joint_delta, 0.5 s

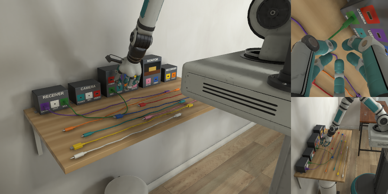R joints -7 39 116 31 -8 64, 644 51 1008, 51 -1 -86, 1 -100 2, 26, tips 0 -21 146, 20 -7 146, 12 17 146, -13 17 147, -20 -7 147. Torso joints 862. Base. Camera -161 588 1336, 71 -59 -38, -63 -77 1

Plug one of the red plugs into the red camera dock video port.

R523493494362561559501t500501500i500500500m500501500r500500500l500500500 B500500500
